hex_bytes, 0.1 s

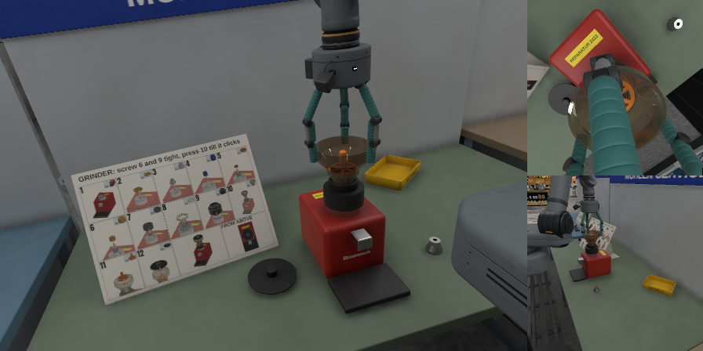R 127 268 615, 0 100 1, 97 -1 24, 107. Base. Camera 542, -5 44 90, 99 12 0

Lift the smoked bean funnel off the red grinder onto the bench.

80280077F80080080040D800800800
